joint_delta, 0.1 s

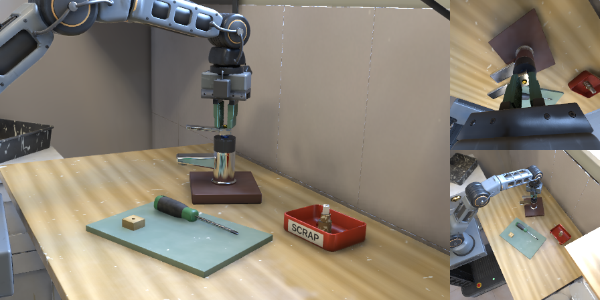R joints -9 43 61 0 77 -43, 627 90 1008, 0 0 -100, 79 -61 0, 16. Torso joints 468. Camera 154 -977 1244, 39 89 -25, 92 -40 2

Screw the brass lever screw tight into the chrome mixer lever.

R499501498500501231500
